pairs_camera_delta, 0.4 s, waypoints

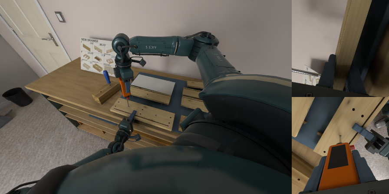R -102 -49 517, -5 71 70, 43 65 -63, 42. L -69 102 605, 35 -67 65, 0 70 72, 18. Base. Head -40 46. Camera 549, 0 -70 -72

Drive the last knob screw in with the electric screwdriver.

R: position x=+2 y=+10 z=+11 rotation rx=-0.5 ry=+1.1 rz=-1.0 grip=-10 | L: position x=+0 y=+0 z=+1 rotation rx=-0.2 ry=+0.2 rz=-0.3 grip=-17 | base forward=+0 left=+0 turn_left=+0.0
